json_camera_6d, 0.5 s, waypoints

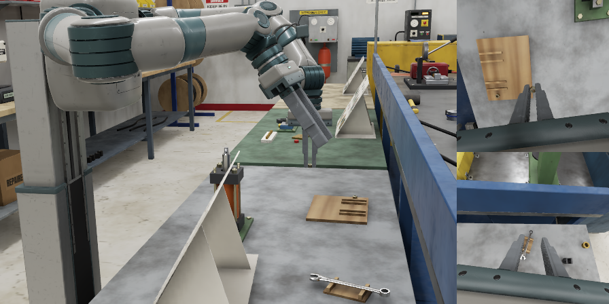R 186 -28 1086, 56 83 -2, -36 22 -91, 38. L 248 34 1668, 3 97 23, -98 -1 18, 12. Base. Camera 561, -3 -97 -23
{"right": {"position": [0.186, -0.028, 1.086], "rotation": [0.749, -0.512, -0.421, -0.358, 0.222, -0.907], "gripper": 0.038}, "left": {"position": [0.248, 0.034, 1.668], "rotation": [-0.182, 0.235, -0.955, -0.983, -0.012, 0.184], "gripper": 0.012}, "base": [0.000, 0.000, 0.000]}

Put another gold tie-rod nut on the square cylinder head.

{"right": {"position": [0.186, -0.028, 1.086], "rotation": [0.749, -0.512, -0.421, -0.358, 0.223, -0.907], "gripper": 0.038}, "left": {"position": [0.150, -0.023, 1.578], "rotation": [0.634, 0.166, -0.755, -0.773, 0.161, -0.614], "gripper": 0.000}, "base": [0.000, 0.000, 0.000]}
